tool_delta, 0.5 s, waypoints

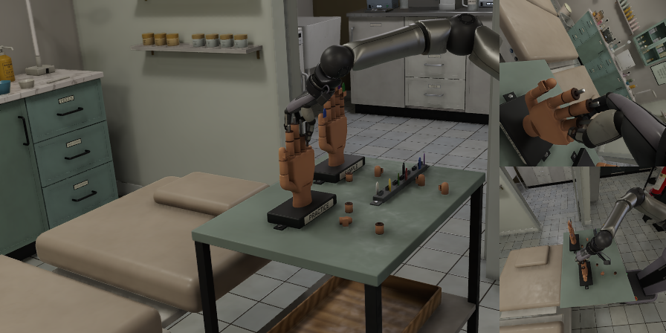R 86 422 1461, 6 99 12, -88 0 47, 15, tips 13 26 104, 20 54 106, 5 53 105, -8 36 47. Base. Camera 1468, -3 31 95, 100 8 0

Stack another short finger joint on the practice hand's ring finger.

R499477432500501501515t500493500i500508500m501508500r500498507 B500500500
